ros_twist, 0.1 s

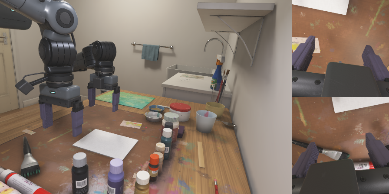R 477 -129 87, 0 0 -100, 100 0 0, 94. L 478 84 87, 0 0 -100, -100 0 0, 94. Base. Camera 836 -490 332, -30 91 -29, 94 33 8

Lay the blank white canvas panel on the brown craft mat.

finished: true
